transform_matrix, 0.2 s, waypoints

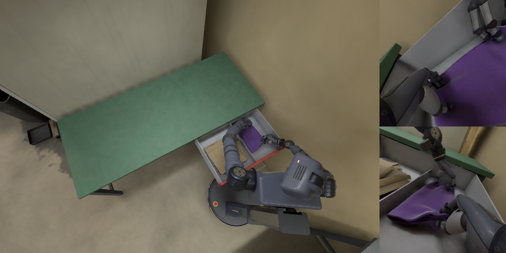R 474 -154 701, -8 35 -93, 83 55 14, 5, tips 16 36 125, 22 56 126, 4 56 124, -13 50 122, -28 51 109. L 613 -12 677, 2 -2 -100, -59 81 -2, 49, tips 15 -15 125, 21 -79 125, 4 -79 125, -13 -74 122, -28 -76 110. Base. Camera -49 484 2183, 38 2 -92, 8 -100 1
right matrix: -0.558 0.826 -0.076 0.474 0.760 0.545 0.354 -0.154 0.334 0.140 -0.932 0.701; gripper: 0.005; thumb: 0.016 0.036 0.125; index: 0.022 0.056 0.126; middle: 0.004 0.056 0.124; ring: -0.013 0.050 0.122; little: -0.028 0.051 0.109
left matrix: -0.806 -0.592 0.015 0.613 -0.592 0.806 -0.018 -0.012 -0.002 -0.023 -1.000 0.677; gripper: 0.049; thumb: 0.015 -0.015 0.125; index: 0.021 -0.079 0.125; middle: 0.004 -0.079 0.125; ring: -0.013 -0.074 0.122; little: -0.028 -0.076 0.110
base: 0.000 0.000 0.000

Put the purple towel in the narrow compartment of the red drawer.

right matrix: -0.574 0.817 -0.054 0.471 0.748 0.549 0.373 -0.156 0.335 0.174 -0.926 0.697; gripper: 0.000; thumb: 0.017 0.062 0.115; index: 0.020 0.042 0.120; middle: 0.004 0.051 0.122; little: -0.027 0.052 0.109
left matrix: -0.806 -0.592 0.013 0.613 -0.592 0.806 -0.016 -0.011 -0.001 -0.021 -1.000 0.673; gripper: 0.046; thumb: 0.015 -0.017 0.125; index: 0.021 -0.077 0.125; middle: 0.004 -0.077 0.126; ring: -0.013 -0.072 0.122; little: -0.028 -0.074 0.110
